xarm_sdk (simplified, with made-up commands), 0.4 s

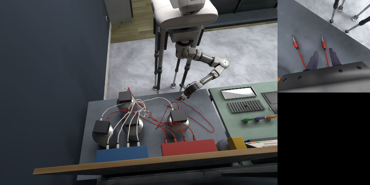R 518 -23 806, -20 -21 -96, -71 70 0, 36. Base. Camera 1117 -375 1910, -54 -3 -84, 8 99 -9
arm.set_servo_cartesian([517.7, -22.6, 806.1, -179.9, -16.9, -134.4])
arm.set_gripper_position(276)
base.move(0.0, 0.0, 0.0)

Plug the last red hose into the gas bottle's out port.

arm.set_servo_cartesian([506.5, -31.2, 767.6, -179.9, -16.9, -134.4])
base.move(0.1, -0.1, 0.0)
